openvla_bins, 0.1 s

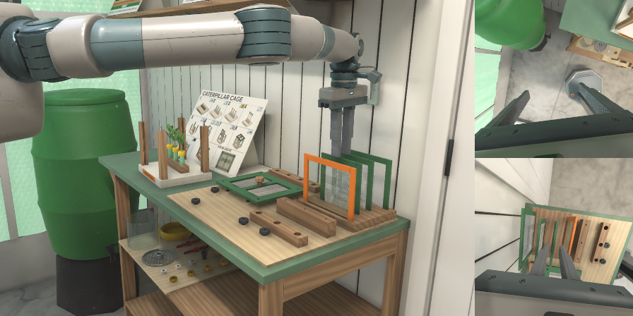R 269 -19 1089, 3 96 29, -83 18 -53, 26. L -771 -283 1470, 0 96 26, 86 14 -50, 128. Base. Camera 456, 0 -96 -26

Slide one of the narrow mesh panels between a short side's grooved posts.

128 131 129 128 128 128 52 128 128 128 128 128 128 255 128 128 128
